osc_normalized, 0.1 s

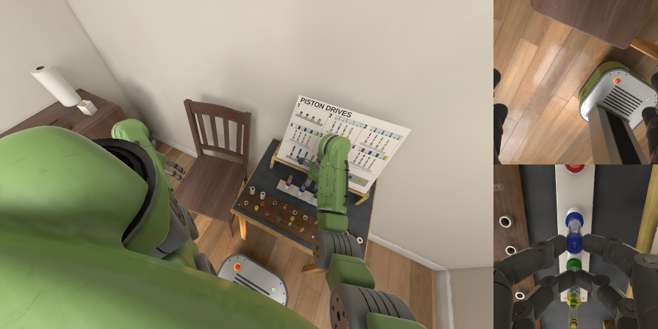R 550 -43 119, 0 0 -100, 100 4 0, 9, tips 18 -13 146, 18 12 146, -18 4 145, -18 -6 145. L 259 504 185, 0 0 -100, 51 -86 0, 126, tips 18 74 147, 18 -74 147, -18 -74 147, -18 74 147. Base. Camera 95 35 827, 49 26 -84, 47 -88 0

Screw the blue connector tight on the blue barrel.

[-0.011, 0.003, -0.001, 0.000, 0.000, -0.176, 1.00, 0.000, -0.012, 0.009, 0.000, 0.015, 0.015, 0.000, 0.016, 0.013, 0.000, -0.015, 0.016, 0.000, 0.000, 0.000, 0.000, 0.000, 0.000, -1.00, 0.000, 0.000, 0.000, 0.000, 0.000, 0.000, 0.000, 0.000, 0.000, 0.000, 0.000, 0.000, 0.000, 0.000, 0.000]
